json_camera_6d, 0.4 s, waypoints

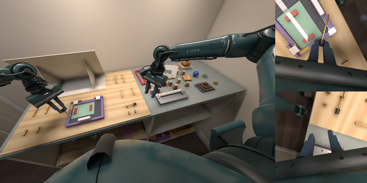R 66 11 496, -17 82 55, -72 -48 50, 34. L -379 89 459, 22 78 59, -51 61 -61, 12. Base. Camera 1342, 0 -70 -71
{"right": {"position": [0.066, 0.011, 0.496], "rotation": [-0.673, 0.317, -0.668, -0.721, -0.484, 0.496], "gripper": 0.034}, "left": {"position": [-0.379, 0.089, 0.459], "rotation": [0.833, 0.162, -0.529, -0.507, 0.607, -0.612], "gripper": 0.012}, "base": [0.000, 0.000, 0.000]}

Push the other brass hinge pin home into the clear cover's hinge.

{"right": {"position": [-0.003, 0.034, 0.524], "rotation": [-0.917, 0.044, -0.397, -0.322, -0.672, 0.667], "gripper": 0.034}, "left": {"position": [-0.458, 0.080, 0.492], "rotation": [0.966, -0.202, -0.162, 0.028, 0.703, -0.710], "gripper": 0.000}, "base": [0.000, 0.000, 0.000]}
